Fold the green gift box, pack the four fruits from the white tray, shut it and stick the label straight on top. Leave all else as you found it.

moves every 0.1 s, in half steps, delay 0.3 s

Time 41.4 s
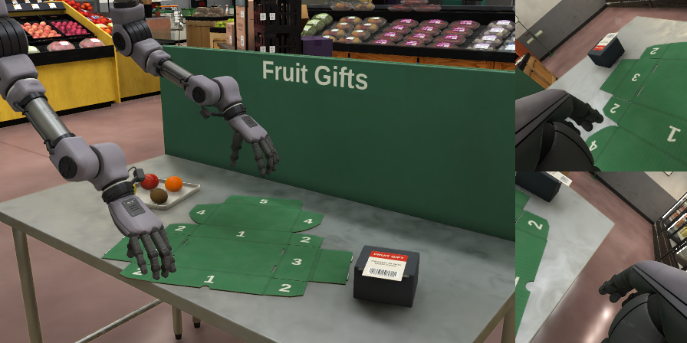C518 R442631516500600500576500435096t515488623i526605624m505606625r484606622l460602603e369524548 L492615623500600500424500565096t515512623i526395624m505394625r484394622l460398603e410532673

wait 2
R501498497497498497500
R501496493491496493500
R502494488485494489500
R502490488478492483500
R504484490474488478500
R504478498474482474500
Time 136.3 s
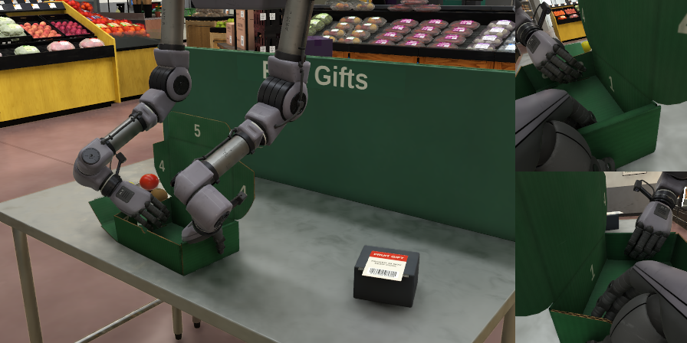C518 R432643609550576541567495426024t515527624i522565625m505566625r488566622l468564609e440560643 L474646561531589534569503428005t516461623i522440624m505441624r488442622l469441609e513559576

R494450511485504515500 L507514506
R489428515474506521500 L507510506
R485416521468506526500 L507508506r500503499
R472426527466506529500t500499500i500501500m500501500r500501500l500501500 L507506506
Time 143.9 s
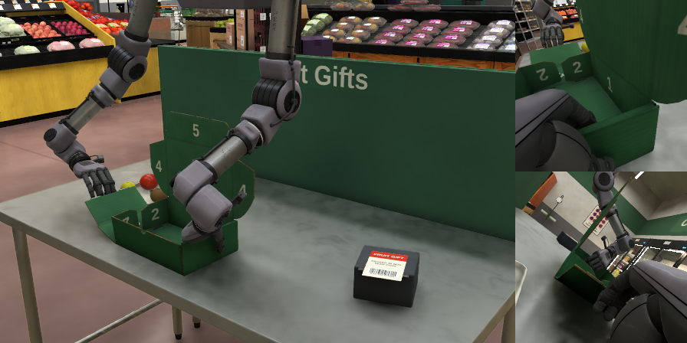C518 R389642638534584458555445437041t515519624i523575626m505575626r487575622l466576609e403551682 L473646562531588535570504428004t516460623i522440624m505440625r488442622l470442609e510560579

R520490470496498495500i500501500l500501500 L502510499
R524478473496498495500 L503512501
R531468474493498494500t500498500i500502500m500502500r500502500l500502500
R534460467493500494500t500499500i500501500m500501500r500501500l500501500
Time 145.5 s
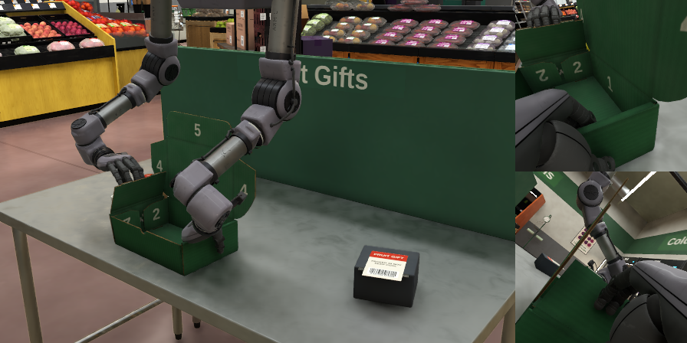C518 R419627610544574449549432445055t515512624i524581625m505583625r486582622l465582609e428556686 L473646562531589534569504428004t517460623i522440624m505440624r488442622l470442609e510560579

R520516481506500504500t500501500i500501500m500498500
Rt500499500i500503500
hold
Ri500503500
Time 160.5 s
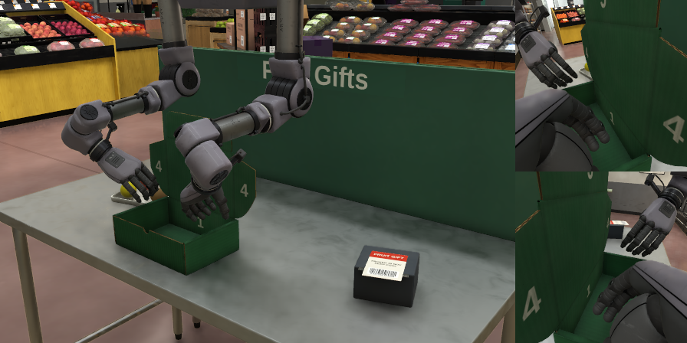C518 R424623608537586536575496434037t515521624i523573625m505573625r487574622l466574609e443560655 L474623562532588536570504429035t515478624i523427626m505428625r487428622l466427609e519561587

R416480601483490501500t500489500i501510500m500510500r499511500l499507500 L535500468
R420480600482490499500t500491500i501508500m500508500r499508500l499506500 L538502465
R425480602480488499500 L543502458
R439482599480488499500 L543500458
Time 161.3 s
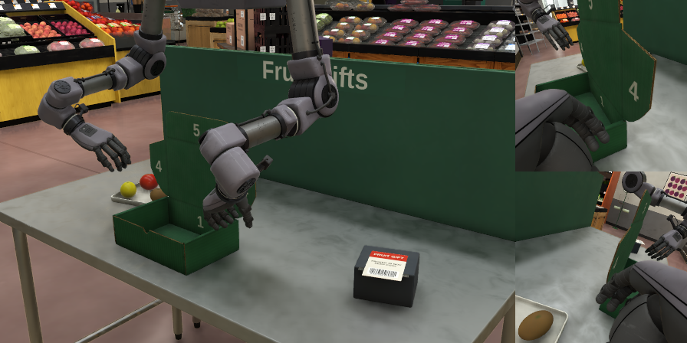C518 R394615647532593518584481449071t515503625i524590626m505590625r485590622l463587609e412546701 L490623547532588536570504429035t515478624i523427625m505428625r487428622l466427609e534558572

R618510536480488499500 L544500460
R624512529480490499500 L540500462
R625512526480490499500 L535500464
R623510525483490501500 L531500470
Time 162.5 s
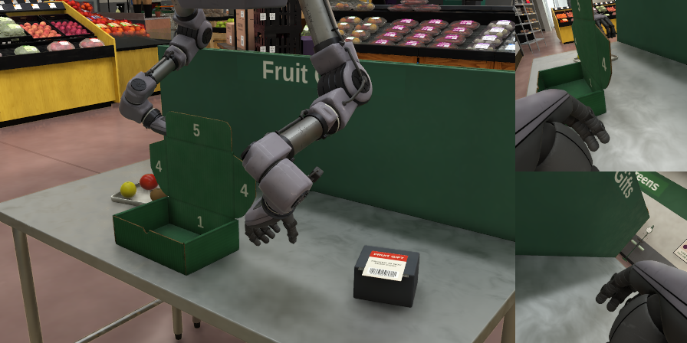C518 R445619666530595492592469475072t515503625i524590626m505590625r485590622l463588609e450532720 L510623528532588536570504429035t515478624i523427626m505428625r487428622l466427609e545551556

B496496519
B494493533
B492491546
B490489556
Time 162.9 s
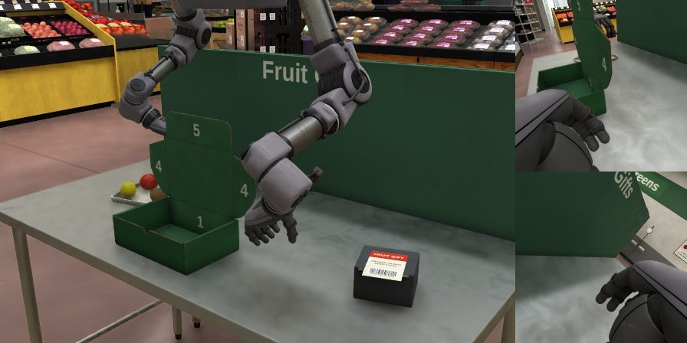C518 R445619666530595492592469476072t515503625i524590626m505590625r485590622l463588609e447532720 L512622529532588536571503430035t515478624i523427626m505428625r487428622l466427609e547551558

B488488564
B487486570
B487485573
B487485575
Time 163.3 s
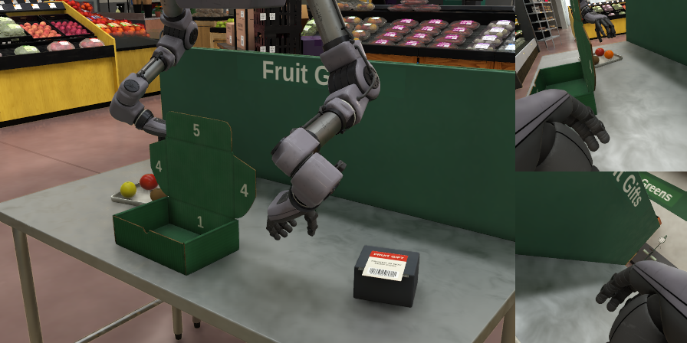C518 R439619665531595497594469490072t515503625i524590626m505590625r485590622l463588609e432532720 L525622540526588540581503441035t515478624i523427626m505428625r487428622l466427609e557551576

B487486574
B488486569
L500500500 B490488561
B491490552
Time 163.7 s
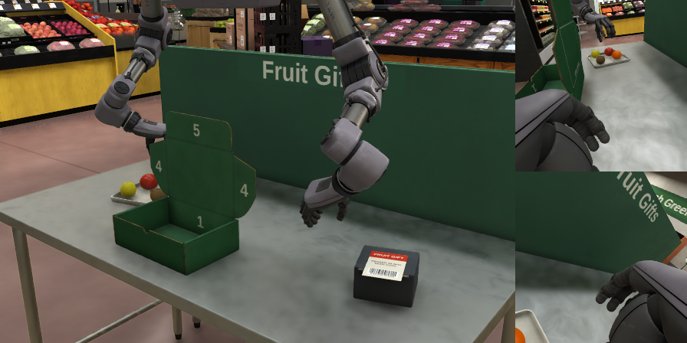C518 R430619663531595504594469511072t515503625i524590626m505590625r485590622l463588609e411532714 L542623560516588545592504460035t515478624i523427626m505428625r487428622l466427609e565551602

B493492541
B495494528
B497497514
hold
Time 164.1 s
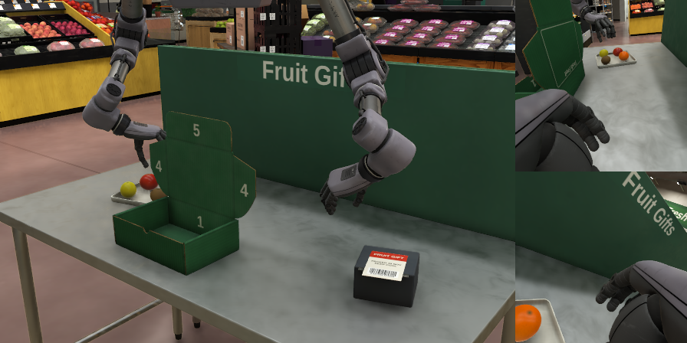C518 R424619660530595509591469527072t515503625i524590626m505590625r485590622l463588609e398532708 L553623578508588547597504477035t515478624i523427626m505428625r487428622l466427609e567551622

hold
hold
hold
hold
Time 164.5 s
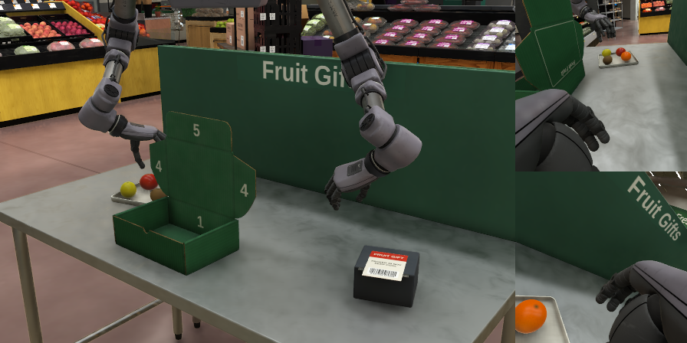C518 R423619660529595510590469530072t515503625i524590626m505590625r485590622l463588609e396532707 L554623583506588547598503480035t515478624i523427626m505428625r487428622l466427609e567551625

R500504500499500503500
R504524498493500516500
R506546500489498531500
R511556500488498539500
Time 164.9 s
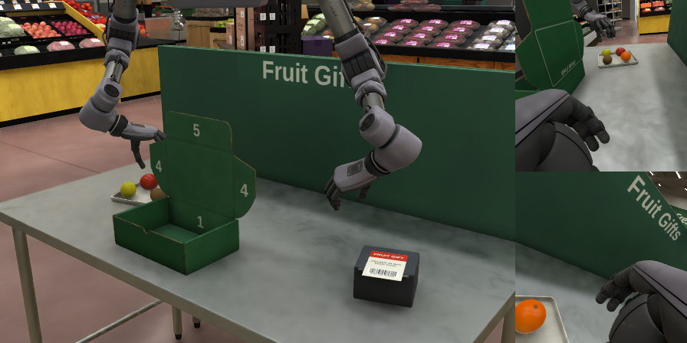C518 R423619659529595510590470530072t515503625i524590626m505590625r485590622l463588609e396533707 L554623582506588547598503480035t515478624i523427626m505428625r487428622l466427609e567551625

R508552499488498539500
R504532498491498525500
hold
hold
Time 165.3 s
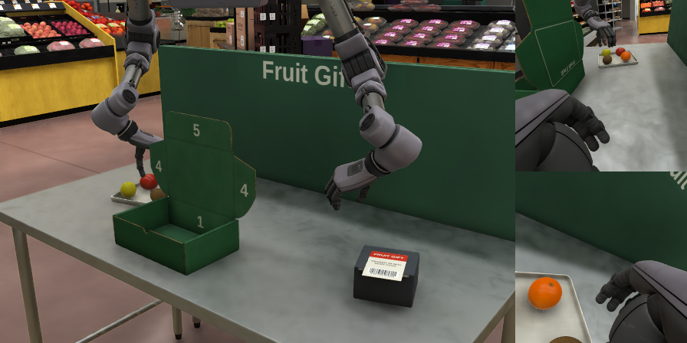C518 R423630659505600502594495533072t515503625i524590626m505590625r485590622l463588609e417536708 L554622582507588547598503480035t515478624i523427626m505428625r487428622l466427609e567551625

hold
R500522500
R498544501t500501500i500499500m500498500r500499500l500501500
R498554501m500499500r500498500
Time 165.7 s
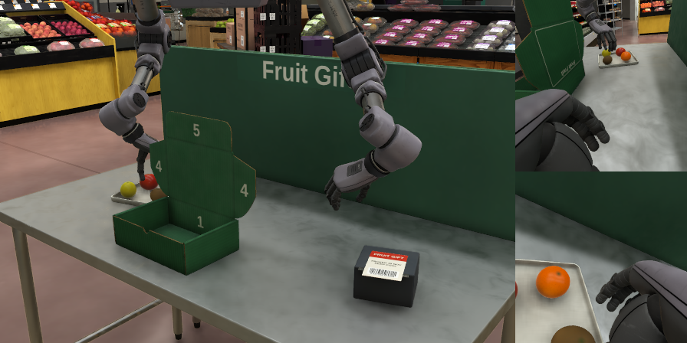C518 R423631659500600500594500534072t515503625i524590626m505590625r485590622l463588609e420536708 L554623583506588547598503480035t515478624i523427625m505428625r487428622l466427609e567551625

R498552501t500506500i500497500m500498500r500494500l501497500
R498548501t500502500i500498500m500497500r500499500l501497500
R498538501t500504500i500496500m500496500r500497500
R500520500t500503500i500498500m500499500
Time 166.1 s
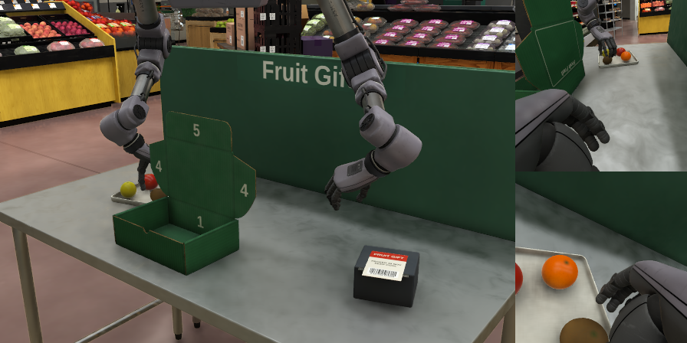C518 R423642659500600500594499533068t515505625i524589626m505589625r486588622l464587610e420540703 L554623583506588547598503480035t515478624i523427625m505428625r487428622l466427609e567551625

R500506500t500501500m500499500r500499499
Rr500499500
Rt500505500i500497500m500498500r500495500l501495500
Rt500501500i500499500m500499500r500499500l500499500
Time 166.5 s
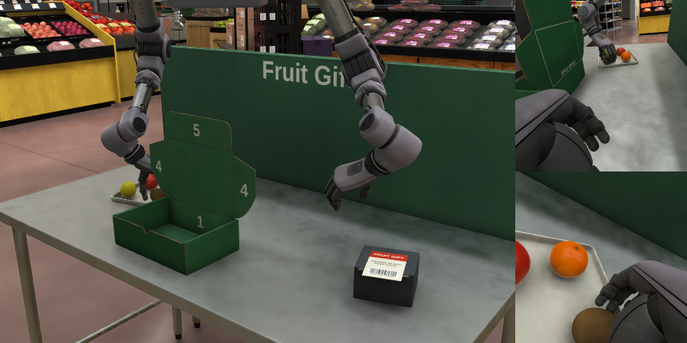C518 R423647659500600500594500533062t515509625i524586626m505586625r486585622l464585609e420543700 L554623583506588547598503480035t515478624i523427625m505428625r487428622l466427609e567551625

Rt500503500i500496500m500496500r500497500l501497500
Rt500504500i500495500m500495500r500495500l501496500
Rm500495500
Rt500504500i500495500m500495500r500495500l501496500
Rt500504500i500495500m500495500r500495500l501496500
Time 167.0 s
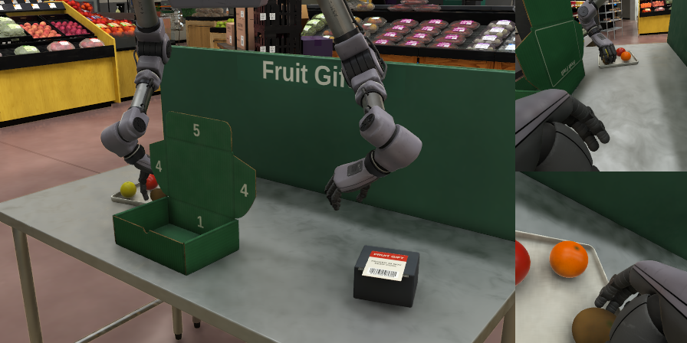C518 R423647659500600500594500534054t515512625i524581626m505582625r486581622l465580609e420543700 L554623582506588547598503480035t515478624i523427626m505428625r487428622l466427609e567551625

Rt500504500i500495500m500500501r500495500l501496500
Rt500499500i499495500m500501500r500495500l501496500
Rt500501500i500499500m500499500l501496500
Rt500506499i500498499m500497499r500499500
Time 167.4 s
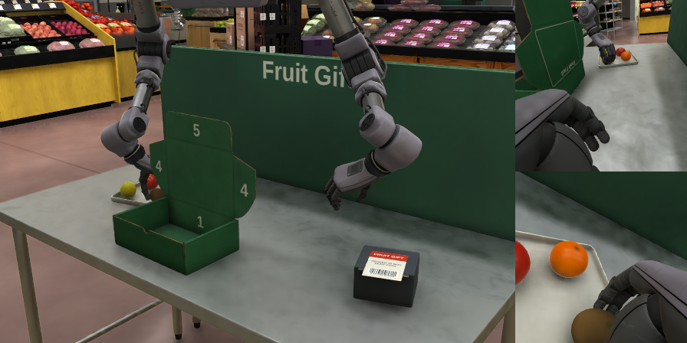C518 R423647659500600500594500534046t515516625i523576626m505578626r487574622l466575609e420543700 L554623582506588547598503480035t515478624i523427626m505428625r487428622l466427609e567551625

Rt501512498i500496499m500496499r500499500
Rt501513498i500495499r500498499
Ri500494499m500497499
R500500500t500511498i499493499m500496499l500499500
hold
